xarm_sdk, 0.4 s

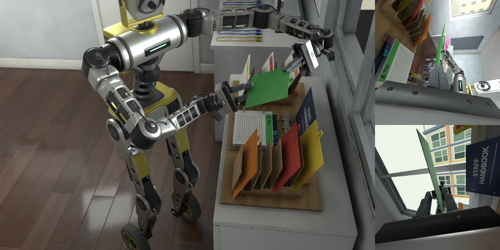R 408 177 1089, 70 59 40, 34 22 -91, 30. L 472 291 1142, -8 -96 -27, -35 -22 91, 1. Base. Camera 1175 -778 1894, -60 51 -62, 67 74 -5
right.set_servo_cartesian([407.6, 177.2, 1088.6, -66.2, -2.6, -51.1])
right.set_gripper_position(230)
left.set_servo_cartesian([472.2, 291.5, 1141.9, 106.3, -18.3, -9.8])
left.set_gripper_position(4)
base.move(0.0, 0.0, 0.0)

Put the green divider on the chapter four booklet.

right.set_servo_cartesian([407.0, 177.3, 1089.5, -66.3, -2.6, -51.0])
right.set_gripper_position(0)
left.set_servo_cartesian([472.1, 291.5, 1142.0, 106.3, -18.3, -9.8])
left.set_gripper_position(2)
